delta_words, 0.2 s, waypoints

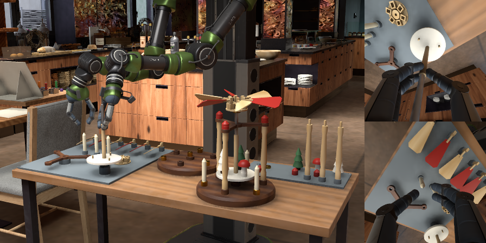R -404 403 1927, 13 99 4, 95 -14 29, 24, tips 0 -21 145, 12 20 146, -12 20 146. L -278 365 1663, -30 95 -2, 30 7 -95, 1, tips 0 8 142, 12 -11 145, -12 -9 145. Base. Camera 539, 0 21 98, 100 1 0

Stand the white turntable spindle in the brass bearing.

R right 0 tipaway 0 open 1t500500500i500500500m500500500 L right 23 up 24 away 3 ccw 1 close 1t500484491i500517493m500514493
